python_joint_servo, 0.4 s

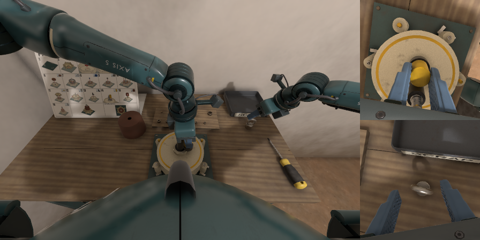R joints 100 70 -113 110 -102 54 24, 489 -318 91, 39 13 -91, 34 -94 1, 56. L joints 113 13 -112 113 -74 58 2, 338 -27 133, -1 -15 -99, -100 1 1, 25. Torso joints 385. Base. Head 0 49. Camera 107 0 491, 66 0 -75, 0 -100 0
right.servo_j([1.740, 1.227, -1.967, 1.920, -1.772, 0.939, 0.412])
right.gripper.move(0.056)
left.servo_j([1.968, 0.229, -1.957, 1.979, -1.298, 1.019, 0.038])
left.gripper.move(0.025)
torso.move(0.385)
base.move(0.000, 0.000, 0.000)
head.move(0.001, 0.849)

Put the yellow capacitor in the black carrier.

right.servo_j([1.741, 1.228, -1.966, 1.921, -1.772, 0.941, 0.413])
left.servo_j([1.966, 0.229, -1.962, 1.979, -1.303, 1.015, 0.039])
left.gripper.move(0.067)
